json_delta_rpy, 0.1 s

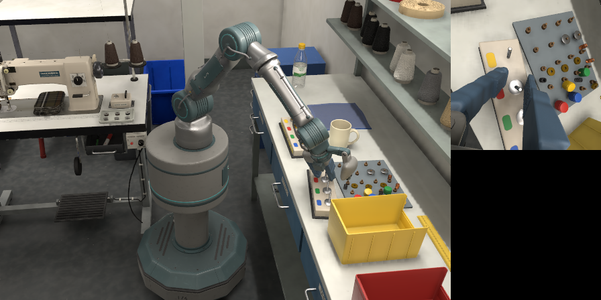R 557 -273 57, 34 35 -87, 88 -45 16, 34. Camera 357 -1580 1025, -10 82 -56, 99 12 0

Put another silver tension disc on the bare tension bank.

{"arm": {"position": {"x": 0.9, "y": -0.2, "z": 0.1}, "grip": 0.47}}
